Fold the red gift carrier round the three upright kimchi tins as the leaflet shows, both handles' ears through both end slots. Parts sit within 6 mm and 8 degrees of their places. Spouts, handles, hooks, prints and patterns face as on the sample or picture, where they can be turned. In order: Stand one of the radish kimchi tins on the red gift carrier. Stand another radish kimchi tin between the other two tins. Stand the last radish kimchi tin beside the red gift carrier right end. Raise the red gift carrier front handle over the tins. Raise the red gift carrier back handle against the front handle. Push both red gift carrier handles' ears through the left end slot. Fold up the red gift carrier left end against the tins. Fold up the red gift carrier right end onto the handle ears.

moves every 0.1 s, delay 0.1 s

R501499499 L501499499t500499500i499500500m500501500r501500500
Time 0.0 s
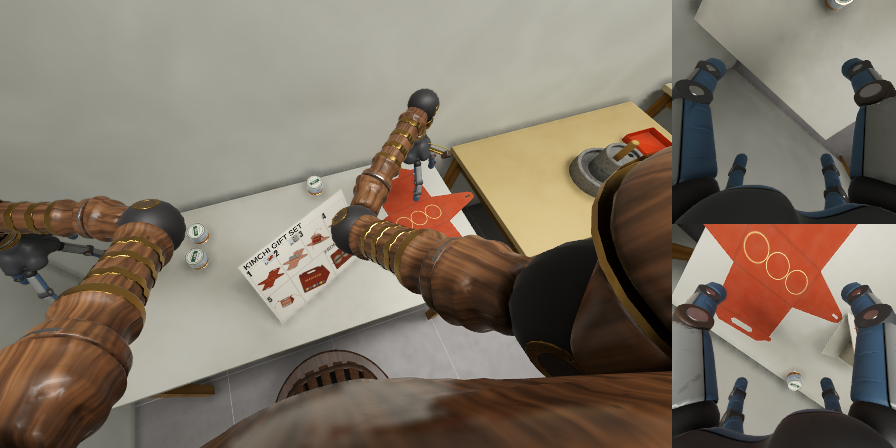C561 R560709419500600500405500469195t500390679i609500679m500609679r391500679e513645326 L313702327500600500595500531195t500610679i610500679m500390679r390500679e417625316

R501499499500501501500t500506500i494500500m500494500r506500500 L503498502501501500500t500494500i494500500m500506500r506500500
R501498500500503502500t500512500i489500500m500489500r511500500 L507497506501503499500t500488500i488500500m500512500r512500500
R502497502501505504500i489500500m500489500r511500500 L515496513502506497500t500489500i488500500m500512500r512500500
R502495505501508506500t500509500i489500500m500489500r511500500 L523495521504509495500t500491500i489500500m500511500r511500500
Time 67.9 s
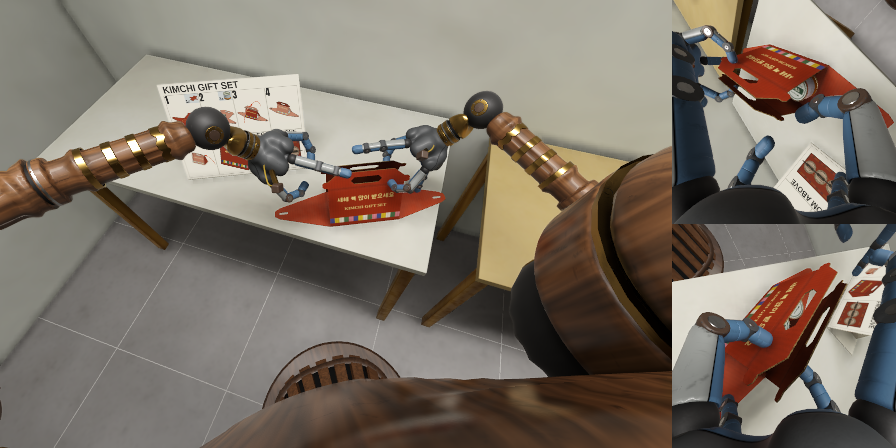C561 R537671386431572492487500599048t500466663i646500657m501534663r358500661e639626302 L481660379564575519473544415047t500534663i644500659m500467663r355500659e359594297

L472521496503515511500e502493505
L473521496503515511500
R499499498t500501500 L473522496503515511500
L474522496503515511500
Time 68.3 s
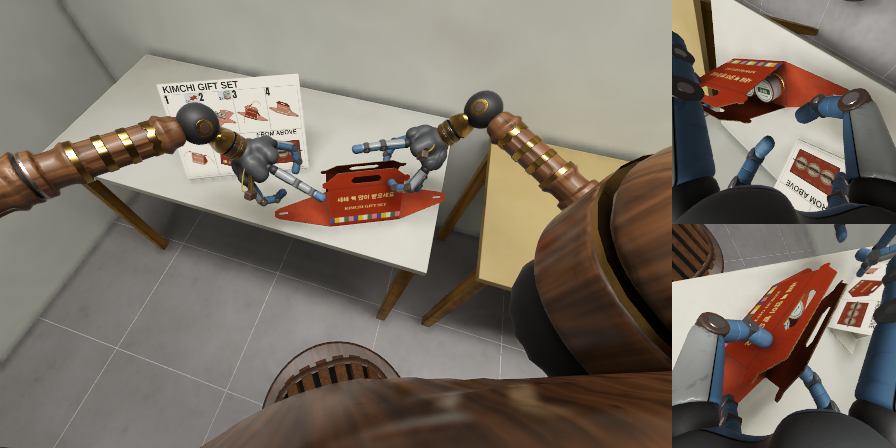C561 R537671386431572492487500599049t500466663i646500657m500534663r358500661e639626302 L468669377554583509448542426047t500534663i644500659m500467663r355500659e358590297

L478522497503515511500
L483523498503514512500e511492514
L490525498503514512500e515492518
Rt500500501 L496524498504515511500e517497518
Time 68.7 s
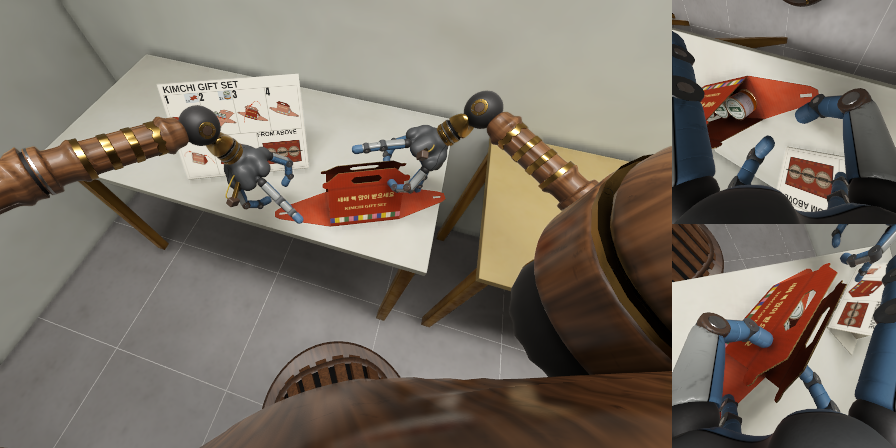C561 R537671386431572492487500599048t500466663i646500657m500534663r358500661e639626302 L459680376541591502426535442047t500534663i644500659m500467663r355500659e361588300

L499525498504515511500e519498519
Rt500500501 L499525499504514511500
Rt500500501 L500525499504515511500
L500525498503515511500
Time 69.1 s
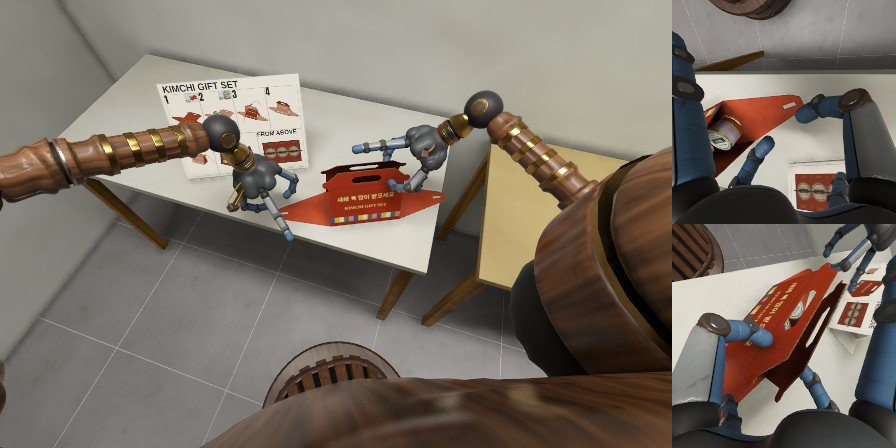C561 R537671386431572491487500599048t500466664i646500657m500534663r358500661e639626302 L457691375526596500410524463047t500534663i644500659m500467663r355500659e368587308

Rm500500501 L500524498503513510500
Rt500500501 L500522498503511509500e520502514
L499518499503508506500e515501510
Rt500500501m500499500 L499513499502504503500
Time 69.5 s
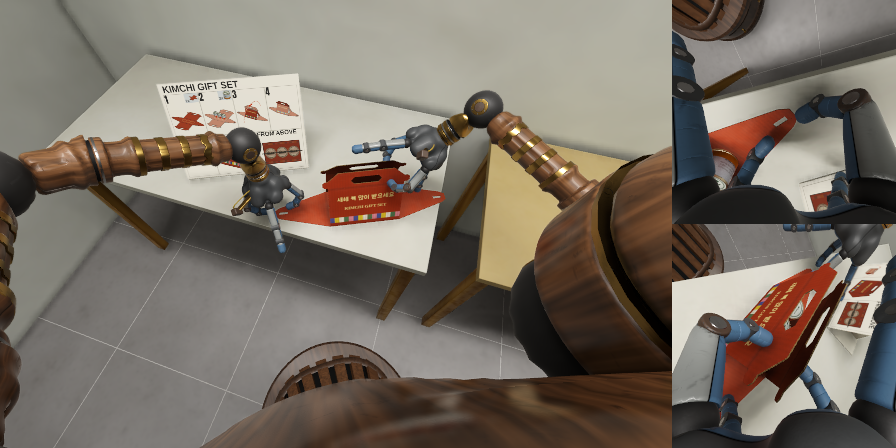C561 R537671386431572491487500599049t500466664i646500657m500534663r358500661e639626302 L456702375512599500402512483047t500534663i644500659m500467663r355500659e376588314

Rt500500501 L499509498
L500504499
Rt500500501 L500503499500500500500t500501502
Rm500499499
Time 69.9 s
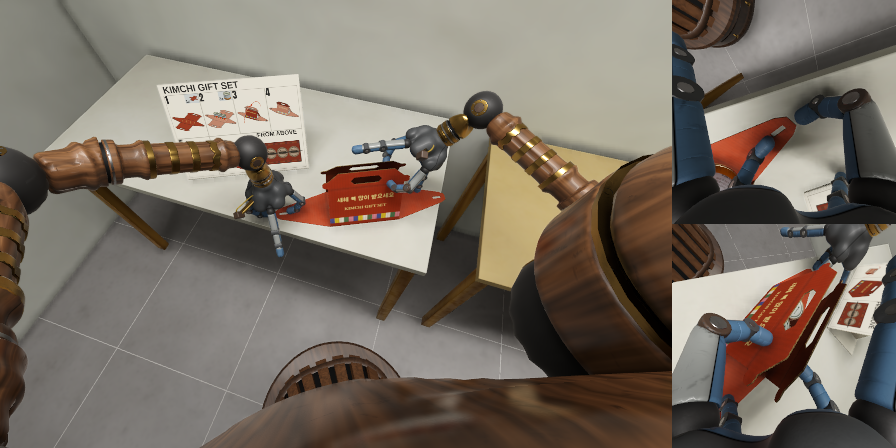C561 R537671386431572492487500599049t500466666i646500657m500534664r358500661e638626302 L456706376509600501401509487046t500533661i644500659m500467663r355500659e378589315

Lt500502503
L501502499
Rt500502499m500497498r496500497 Lt500503504
R499500501t500510493i495500504m500486492r499500499 L503501499
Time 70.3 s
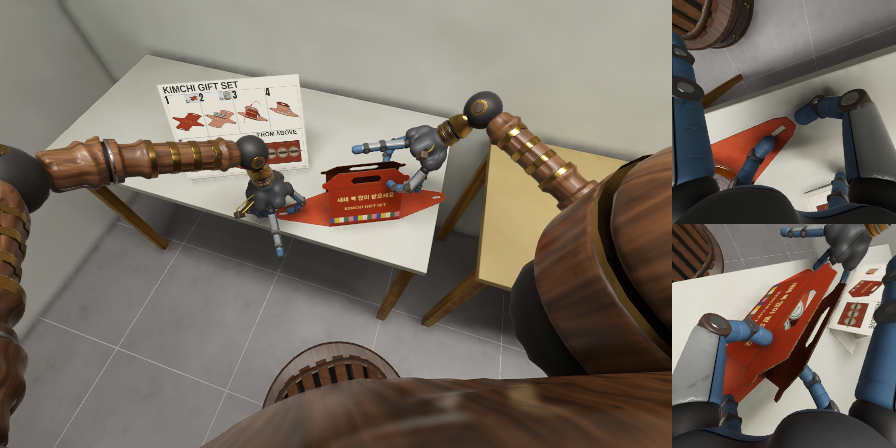C561 R537671386431572491487500599048t500466666i646500657m500533663r358500661e638626303 L456707376508600501401508487046t500533661i644500659m500467663r355500659e379589316

R499502502t500517487i493500506m500476484r503500502 L506500500t500503504
Rt500519486i492500506m500474482r508500506 L508500500500501499500
R500501499t500511492i492500506m500484490r508500506 L508501499t500502503
R500500498t500510495i492500506m500487496r508500506 L508501499
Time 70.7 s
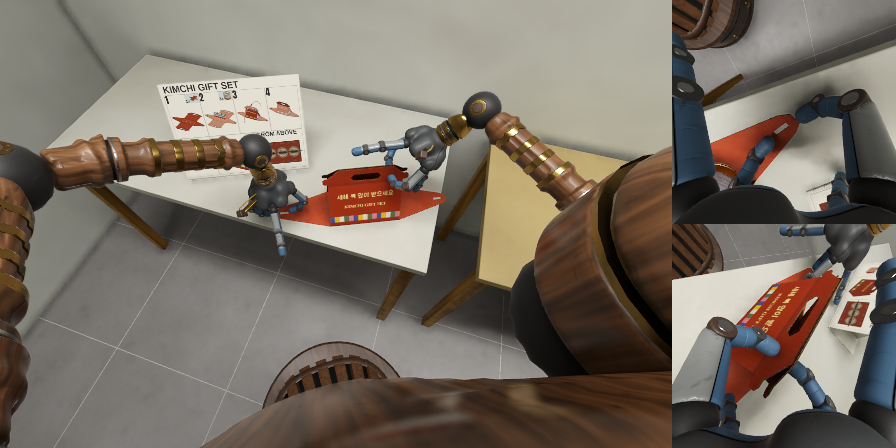C561 R537672387431572491487500599018t500479657i640500662m500516653r360500662e638627303 L458706376507600501401507487047t500534663i644500659m500467663r355500659e380589317

R500500498t500510496i492500505m501489498r508500505 L507501499
R499500498t500510496i492500505m501489497r508500505 L505501498
R499501498t500509496i492500505m501492498r508500505 L503502498
R499501498t500506499i492500505m501496502r508500505 L503501498
